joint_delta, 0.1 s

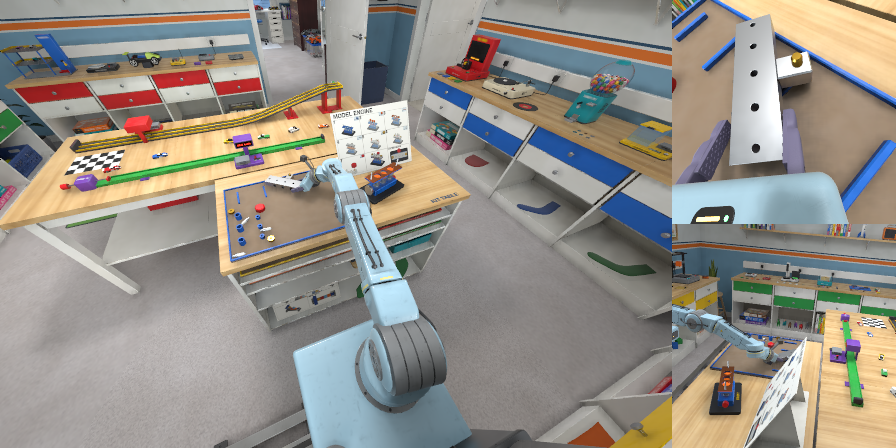R joints 9 86 0 26 -96 -64 -78, 877 14 33, 53 67 -52, 78 -62 0, 61. Torso joints 471. Base. Camera 13 157 697, 62 -24 -75, -35 -93 0

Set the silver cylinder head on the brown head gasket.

R500498500505501502497500 B500500500
